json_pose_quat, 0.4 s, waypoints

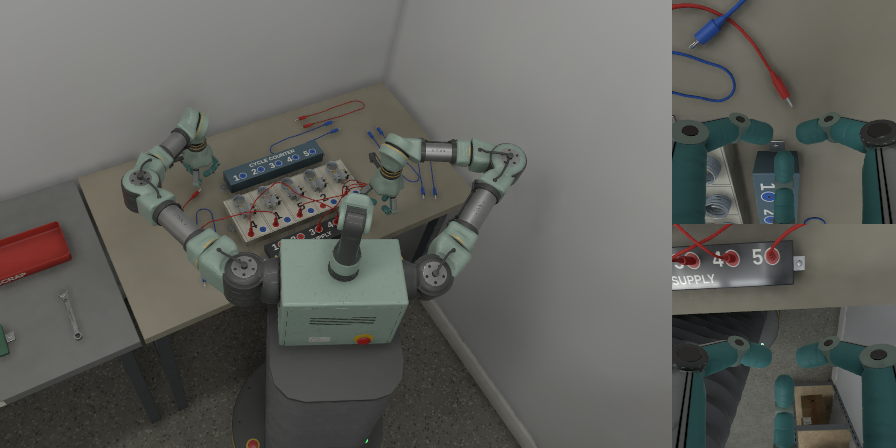R 384 -169 186, 0 0 -100, -13 -99 0, 24, tips 0 -20 132, 17 10 133, -17 10 132. L 564 365 76, 0 0 -100, 58 82 0, 23, tips 0 20 132, 17 -9 132, -17 -9 132. Base. Camera -622 194 1540, 56 -14 -81, -7 -99 11
{"right": {"position": [0.384, -0.169, 0.186], "rotation": [0.000, 0.998, -0.063, 0.002], "gripper": 0.024, "thumb": [0.000, -0.020, 0.132], "index": [0.017, 0.010, 0.133], "middle": [-0.017, 0.010, 0.132]}, "left": {"position": [0.564, 0.365, 0.076], "rotation": [0.001, -0.302, -0.953, 0.000], "gripper": 0.023, "thumb": [0.000, 0.020, 0.132], "index": [0.017, -0.009, 0.132], "middle": [-0.017, -0.009, 0.132]}, "base": [0.000, 0.000, 0.000]}

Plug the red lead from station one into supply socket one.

{"right": {"position": [0.383, -0.169, 0.186], "thumb": [0.000, -0.020, 0.133], "index": [0.018, 0.010, 0.132]}, "left": {"position": [0.567, 0.369, 0.059], "rotation": [-0.001, -0.300, -0.954, -0.002], "index": [0.017, -0.010, 0.132], "middle": [-0.017, -0.010, 0.132]}, "base": [0.000, 0.000, 0.001]}
